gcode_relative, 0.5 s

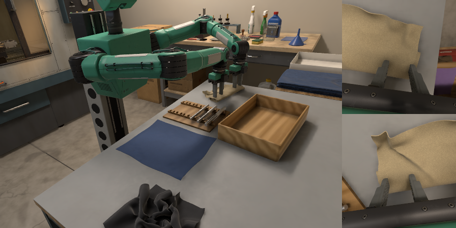R 528 186 30, 0 0 -100, 35 94 0, 40. L 588 348 30, 0 -1 -100, 35 94 -1, 40. Base. Camera 858 -877 514, -45 76 -48, 87 48 -6

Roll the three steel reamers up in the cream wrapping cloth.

T1 G91 G1 X17.4 Y-6.7 Z0.0 A0.0 B0.0 C0.0 S40.2
T2 G91 G1 X17.3 Y-6.9 Z0.0
